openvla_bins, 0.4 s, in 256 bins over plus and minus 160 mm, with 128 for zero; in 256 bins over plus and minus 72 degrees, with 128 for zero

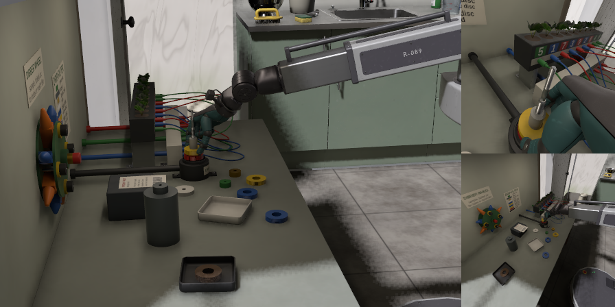R -104 -18 1858, -33 94 4, -57 -24 78, 26, tips 14 13 122, 15 76 123, 7 32 70, -8 28 64, -17 31 57. Camera 1486, -2 -94 -33

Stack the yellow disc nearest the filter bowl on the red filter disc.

128 130 129 128 128 128 78 127 120 129 128 138 129 128 128 128 128 128 128 128 128 128
